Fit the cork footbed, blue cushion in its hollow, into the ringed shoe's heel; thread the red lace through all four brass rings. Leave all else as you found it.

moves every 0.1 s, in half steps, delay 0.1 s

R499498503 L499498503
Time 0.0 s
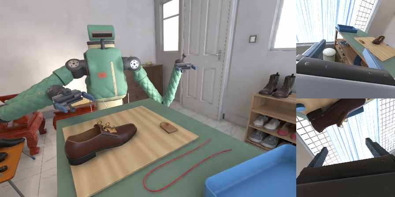C519 R426552392579507439561490579110e268586460 L567539514508507401400503492110e529648611

R498492501 L499492503
R498480501e503484498 L498478501e501482497
R498462501e503466498 L498462501e499464498
R499448503e503454498 L499450503e503454498
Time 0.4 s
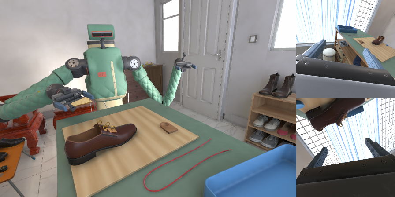C519 R426550392579507439561490579110e268585460 L567536513508507401400502492110e530647611

R499448503e504456495 L499448503e510454496
R498450501e504458495 L499450503e507456496
R498454501e503460498 L499456503e502458496
R499458503e503462498 L498458501e499460498
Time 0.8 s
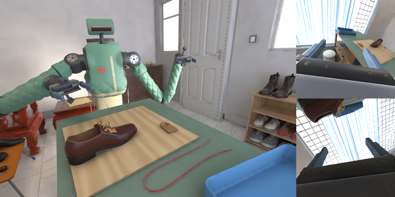C519 R426539392579507439561490579110e268575460 L567526514508507401400502492110e531637611

R499460503e504462500 L498460501e496462500
R499472503e504470502 L499472503e485470502
R498486501
hold
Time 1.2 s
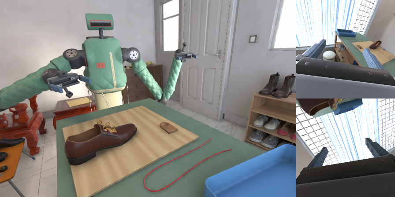C519 R426532392579507439561490579110e268566460 L567519514508507401400503492110e530628611

hold
hold
R499496503
B501500499
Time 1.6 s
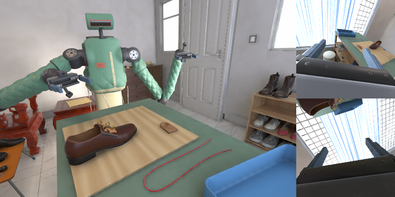C519 R426532392579507439561490579110e268566460 L567519514508507401400503492110e529628611

B506503491
B515508476
B525512462
B533516451
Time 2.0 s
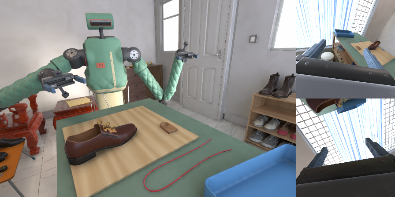C519 R419532388576507435565491575110e266566462 L566519502503507400400503497110e532628604

B537517446
B538518443
B535517446
B530514454
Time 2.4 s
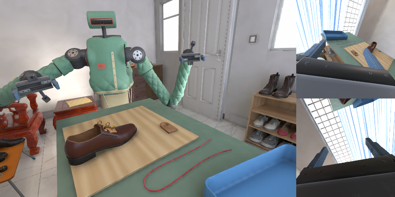C519 R398533373565508424576490564110e258566472 L561520462487507401401502514110e544628570

B523511465
B513506481
hold
hold
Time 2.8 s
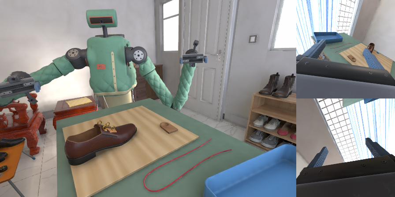C519 R385532368558507419581490557110e254566480 L555520442478507403403502522110e549628547

hold
hold
hold
hold
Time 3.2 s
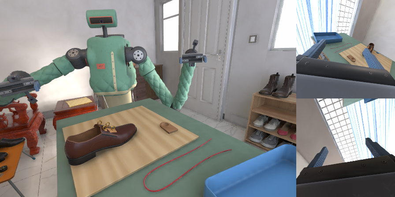C519 R385532368558507419582490557110e254566480 L555519443478507403403503522110e548628547

L499496503
hold
hold
hold
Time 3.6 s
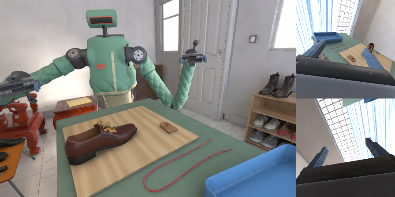C519 R385532368558507419581490557110e254566480 L555519443478507403402503522110e548628547

R506508501509508506460 L486514485512506497460
R510518501519518512460 L473530467525514494460
R513520502523522514460 L467538459530518491460
R513522502525522513460 L467540459531518490463
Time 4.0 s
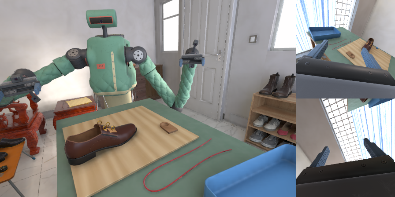C519 R386535368550518415587490549089e256566477 L551524438472519406404502529087e554625548

R511520503526524512465 L469538461533518489500
R512522504528524511500 L467538462532518487500
R512522504527524509500 L468538463529518487500
R509520504527524509500 L466536464528518485500
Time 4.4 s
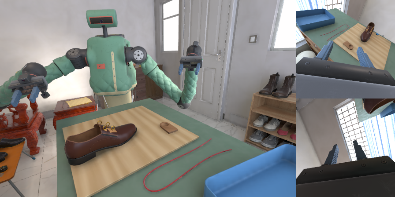C519 R389541368533538414594490531044e264565466 L544533428463544418409502542069e569613546

R510522505529522508500 L465534463530518484500e558434461
R509522506528522504500 L468534463530518484500
R509522506528524504500 L468534463527518483500
R510522505528524504500 L468534463526518481500
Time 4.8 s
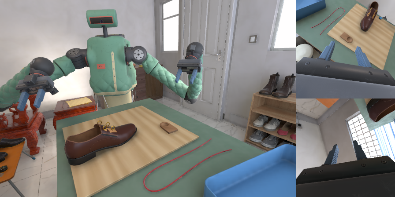C519 R392546369516557420599490512044e274565456 L538542419459565436416501555061e581599539

R512520509529522501500e561508458 L471534464526518481500
R512520509528522499500e559512463 L472532463525518480500
R512518509529524498500 L471532464524518478500
R512518509528524496500 L471530464524518478500e513442426
